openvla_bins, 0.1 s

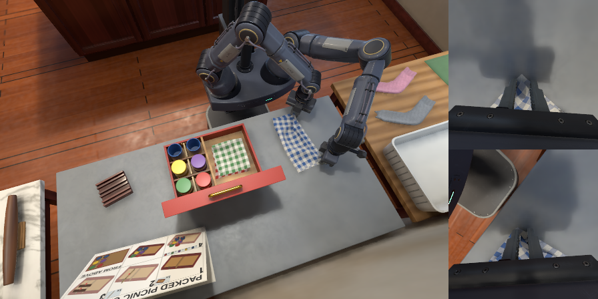R 326 -167 1046, 1 38 93, 89 42 -19, 13. L 419 41 960, 2 38 93, -46 82 -32, 22. Base. Camera 1730, -2 -38 -93

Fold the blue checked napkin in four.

128 128 128 128 128 128 69 128 128 128 128 128 128 69 128 128 128
